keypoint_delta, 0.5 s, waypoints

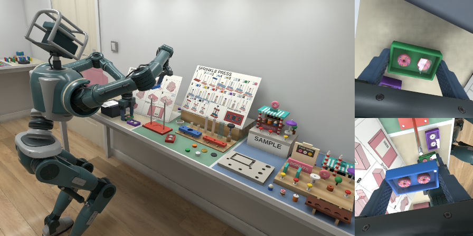R -109 353 1299, -30 93 22, -60 0 -80, 71. L -275 585 1366, 0 100 0, 49 0 87, 71. Base. Camera 600, 3 39 92, 100 -7 0

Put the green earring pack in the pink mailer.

R500500499498500496503500504 L498447502498499495502499503 B500500500
